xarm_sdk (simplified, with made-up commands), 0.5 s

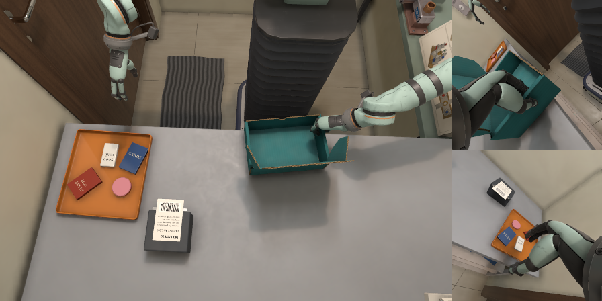R 366 -498 1066, 0 -1 -100, 97 -25 0, 64, tips 12 1 105, 17 78 105, 4 78 105. L 411 64 912, 0 0 -100, -1 100 0, 3, tips 15 -30 104, 18 -46 105, 7 -45 105. Base. Camera 793 -199 1779, -33 -3 -94, -6 100 -1
right.set_servo_cartesian([365.8, -498.0, 1065.5, 180.0, 0.3, 75.4])
right.set_gripper_position(672)
right.move_thumb(12.4, 1.4, 104.7)
right.move_index(17.4, 77.6, 105.3)
right.move_middle(3.7, 77.7, 105.2)
left.set_servo_cartesian([410.7, 64.1, 912.1, 179.9, 0.2, -179.5])
left.set_gripper_position(31)
left.move_thumb(15.0, -30.2, 104.1)
left.move_index(17.8, -46.2, 105.3)
left.move_middle(7.4, -45.4, 104.8)
base.move(0.0, 0.0, 0.0)

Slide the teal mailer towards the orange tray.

right.set_servo_cartesian([370.2, -502.8, 1061.5, 180.3, 0.1, 75.4])
right.set_gripper_position(667)
right.move_thumb(12.4, 1.5, 104.7)
right.move_index(17.8, 77.8, 105.6)
right.move_middle(3.7, 77.3, 105.2)
left.set_servo_cartesian([414.3, 59.8, 910.5, 179.6, 0.0, -179.5])
left.set_gripper_position(0)
left.move_thumb(16.6, -65.4, 83.1)
left.move_index(16.0, -21.2, 91.3)
left.move_middle(4.2, -33.7, 98.7)
base.move(62.8, -82.9, -0.2)
